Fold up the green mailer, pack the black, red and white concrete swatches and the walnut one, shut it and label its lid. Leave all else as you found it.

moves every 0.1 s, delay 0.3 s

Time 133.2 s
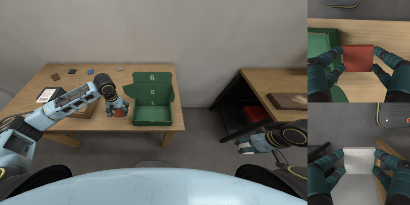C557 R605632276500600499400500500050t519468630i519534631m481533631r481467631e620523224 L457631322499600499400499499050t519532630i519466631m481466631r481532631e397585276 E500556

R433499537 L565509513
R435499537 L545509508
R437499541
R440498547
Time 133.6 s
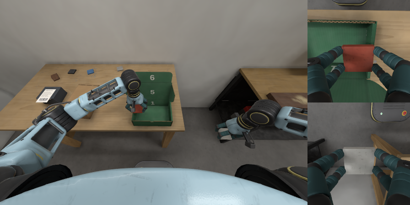C557 R582631293501600499400501501050t519468630i519534631m481533631r481467631e627544236 L484633328499600500400499501050t519532630i519466631m481466631r481532631e417588288 E500556

R441498550e464573560
R443499552
R447499550
R462499535
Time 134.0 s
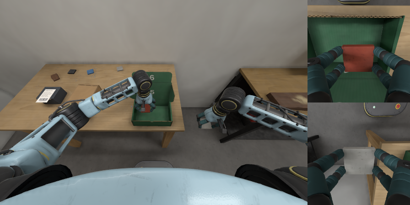C557 R565631306500600500400500502050t519468630i519534631m481533631r481467631e621573254 L487634328500600500400500501050t519532630i519466631m481466631r481532631e422589290 E500556

R478499518
hold
hold
hold
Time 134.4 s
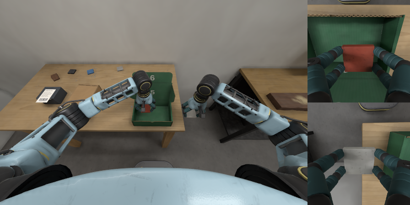C557 R552631319500600499400500501050t519468630i519534631m481533631r481467631e609584268 L488634328500600500400500501050t519532630i519466631m481466631r481532631e423589289 E500556

hold
hold
Rt500516497m500473492r500525494
L499499500
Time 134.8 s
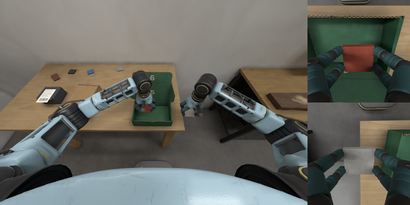C557 R551631320500600500400500501050t519468630i519534631m481533631r481467631e608584269 L488634328500600500400500501050t519532630i519466631m481466631r481532631e422589289 E500556

hold
hold
Rt500517496i500472492m500473492r500526493 L499499499
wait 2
L500515498
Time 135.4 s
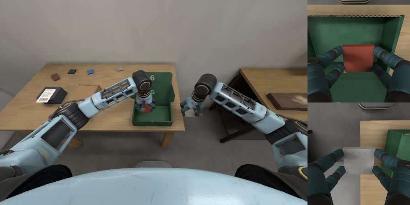C557 R552632320500600500400500501050t519468631i519534631m481533631r481467631e608584269 L488634328500600500400500501050t519532630i519466631m481466631r481532631e422589289 E500556

L501531498
L501546498
L500550499
L500544499
L500533499
L499524499
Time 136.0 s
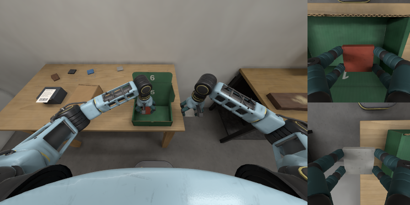C557 R552632320500600500400500501050t519468631i519534631m481533631r481467631e608584269 L488644328500600500400500501050t519532630i519466631m481466631r481532631e423593287 E500556

L499518498
L499511498
L499505499
hold
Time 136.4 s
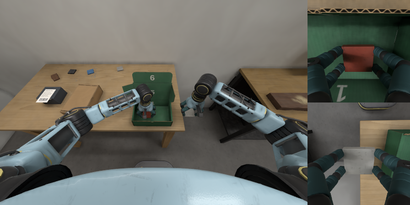C557 R552632320500600500400500501050t519468631i519534631m481533631r481467631e608584269 L488657328500600500400500501050t519532630i519466631m481466631r481532631e425595285 E500556

hold
hold
R499499499 Lt500492499i500514498m500513498r500487498
R498499499 Lt500501500i500501500m500501500r500501500
Lt500502500i500498500m500498500r500502500
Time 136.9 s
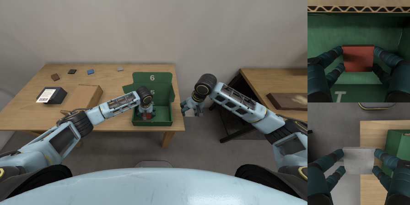C557 R551632320500600500400500501050t519468631i519534631m481533631r481467631e608584269 L488658328500600500400500501051t519532631i519465631m481466631r481533631e425596285 E500556

L500498499t500504500i500496500m500496500r500504500
L499488499t500510500i500490500m500490500r500510500e498494505
L499474499t500521500i500479500m500479500r500521500
L499455499t500517500i500484500m500484500r500517500
R498496498 L497441498
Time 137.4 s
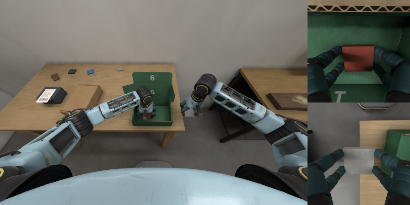C557 R551632320500600500400500501050t519468631i519534631m481533631r481467631e608584269 L488657328500600500400500501060t519537631i519461631m481462631r481538631e425595285 E500556

R488480491 L485438496i500497499
R474464483e492493516 L469445494r500501500
R453466477e484492527 L451463491
R437478477500500500500e473489538 L437480489
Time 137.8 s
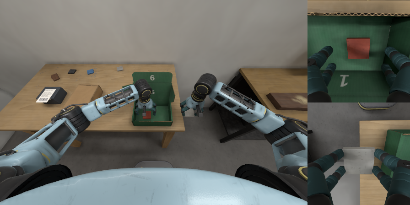C557 R549628319500600500400500501050t519468631i519534631m481533631r481467631e608584270 L486638328500600501400500501092t519554631i519446631m481446631r481554631e421590288 E500556

R427491487e458492546 L428493488
R424497502e448489549 L425498488
R430501523e442489545 L425500487
R439506539 L430500488
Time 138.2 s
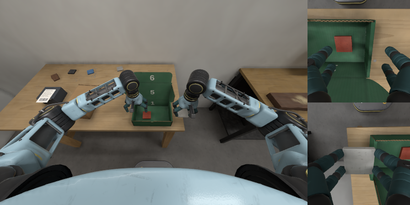C557 R530621313500600500400500501050t519468631i519534631m481533631r481467631e601581281 L466631325501600501400501501092t519554631i519446631m481446631r481554631e406586283 E500556

R456524540 L450499490
R471545532 L473499494
R486563519501501501500
R495570509
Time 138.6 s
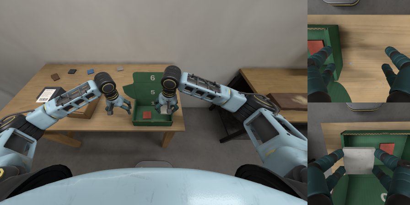C557 R512626324501600499400501501050t519468631i519534631m481533631r481467631e583579293 L446631322501600501400501501092t519554631i519446631m481446631r481554631e391581270 E500556

R500567503
R501558500
R501544498
R501531498
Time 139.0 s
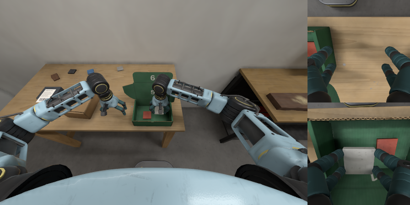C557 R509645328500600499400500502050t519468631i519534631m481533631r481467631e576586292 L445631321500600500400500501092t519554631i519446631m481446631r481554631e389580269 E500556

R501519499
R501509499
hold
hold
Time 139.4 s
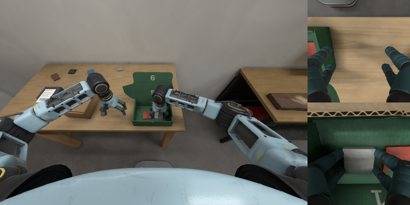C557 R509657328500600500400500502050t519468631i519534631m481533631r481467631e574590290 L445631322500600500400500501092t519554631i519446631m481446631r481554631e389580269 E500556

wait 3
R501499499 L502499498
L503499498
hold
hold
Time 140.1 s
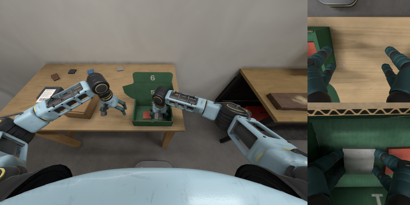C557 R509658328500600500400500502050t519468631i519534631m481533631r481467631e574590289 L445631322500600500400500501092t519554631i519446631m481446631r481554631e389580269 E500556

hold
R501499499
hold
Rt500509498i500485497m500486497r500514497
Rt500501500i500501500m500501500r500501500
Rt500498500i500502500m500502500r500498500
Rt500496500i500504500m500504500r500496500
Rt500489500i500509500m500509500r500490500
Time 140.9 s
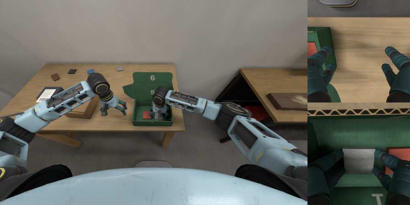C557 R509658328500600500400500502051t519467631i519535631m481534631r481466631e574590289 L445631321500600500400500501092t519554631i519446631m481446631r481554631e389580269 E500556

Rt500478500i500520500m500520500r500479500
Rt500483500i500516500m500517500r500483500
Rm500511500
Rt500498500
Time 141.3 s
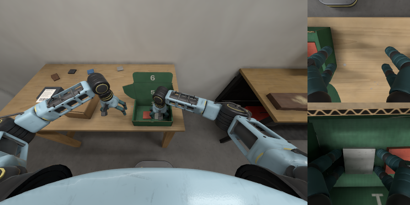C557 R509658328500600500400500502072t519455631i519544631m481543631r481457631e574590289 L445631321500600500400500501092t519554631i519446631m481446631r481554631e389580269 E500556

Ri500501500
hold
hold
R501492499
